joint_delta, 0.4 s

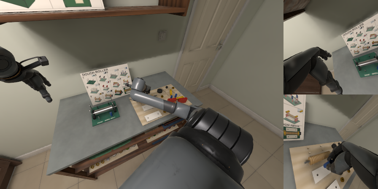R joints 5 48 -18 112 10 -102 95, 499 -418 164, 0 0 -100, 32 -95 0, 7, tips 16 36 123, 25 60 124, 6 59 124, -14 43 56. L joints 92 57 -67 92 -107 79 -124, 604 58 431, 0 0 -100, -100 0 0, 96, tips 17 13 122, 29 -106 123, 6 -107 125, -18 -107 121. Torso joints 757. Base. Head -41 45. Camera 111 -54 713, 53 -46 -71, -66 -75 0

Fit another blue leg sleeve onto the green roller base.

R604475389526503519413493t504521492i499489496m500488494r500499500 L499500500501500499500500 B500500500 E501500
